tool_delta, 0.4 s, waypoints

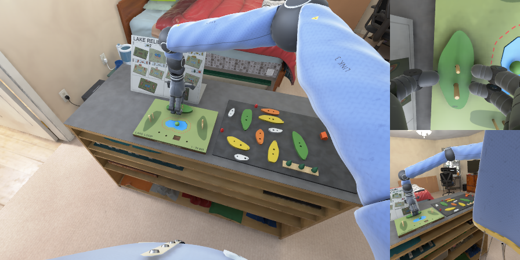R -82 681 697, 0 100 -2, -23 -2 -97, 47, tips 0 -36 159, 15 34 161, -15 34 161. Base. Camera 718, 0 78 62, 100 0 0

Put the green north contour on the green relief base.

R501500506500500500485t500501499i500499500m500498500 B500500500
